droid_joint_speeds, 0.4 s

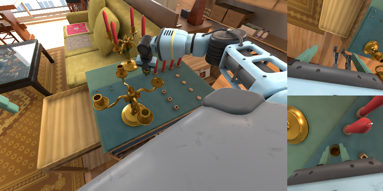R joints 116 41 -99 74 77 -74 80, 642 -340 58, 16 -14 -98, -69 -72 0, 28. L joints 130 47 -75 108 -77 108 -116, 473 225 305, 0 0 -100, 0 -100 0, 110. Torso joints 338. Base. Head -32 54. Camera 199 -39 528, 50 -31 -81, -53 -85 0

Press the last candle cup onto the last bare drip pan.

[0.33, 0.23, 0.09, 0.50, 0.13, -0.33, -0.05, 0.84, 0.00, 0.00, 0.00, 0.00, 0.00, 0.00, 0.00, 0.00, 0.001, 0.000, 0.000, 0.000, 0.00, 0.00]
